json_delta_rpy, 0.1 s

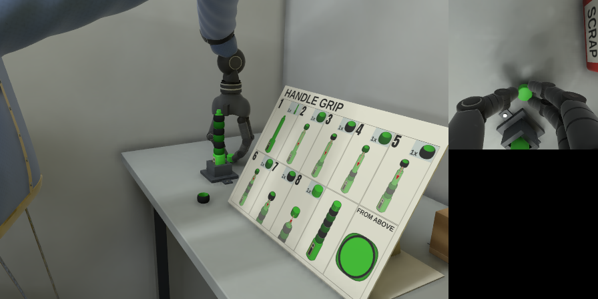R 627 367 34, 0 0 -100, 92 -39 0, 15, tips 0 -19 176, 15 17 178, -15 19 178. Camera 521 -776 431, 7 94 -32, 100 -8 0

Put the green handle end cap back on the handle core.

{"arm": {"position": {"x": -1.8, "y": -3.1, "z": 19.6}, "rotation": {"roll": 0.0, "pitch": 0.0, "yaw": 1.0}, "grip": 0.00, "index": {"index_x": 0.0, "index_y": -1.0, "index_z": 0.2}}}
